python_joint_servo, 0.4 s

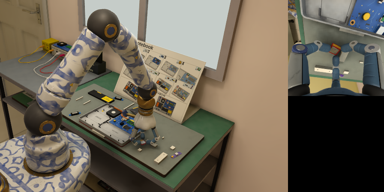R joints 23 30 5 121 -6 29 3, 427 -126 32, 0 -1 -100, 96 -28 0, 27, tips 0 -22 132, 19 10 132, -18 10 132. Torso joints 518. Base. Camera -360 -677 812, 70 50 -50, 61 -79 7
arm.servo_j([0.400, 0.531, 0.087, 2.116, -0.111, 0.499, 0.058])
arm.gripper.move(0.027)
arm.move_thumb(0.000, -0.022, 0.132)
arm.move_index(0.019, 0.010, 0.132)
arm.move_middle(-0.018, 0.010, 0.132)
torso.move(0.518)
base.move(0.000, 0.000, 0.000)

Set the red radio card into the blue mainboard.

arm.servo_j([0.391, 0.493, 0.106, 2.107, -0.102, 0.553, 0.050])
arm.gripper.move(0.012)
arm.move_thumb(0.000, -0.020, 0.131)
arm.move_index(0.015, 0.008, 0.130)
arm.move_middle(-0.015, 0.008, 0.130)
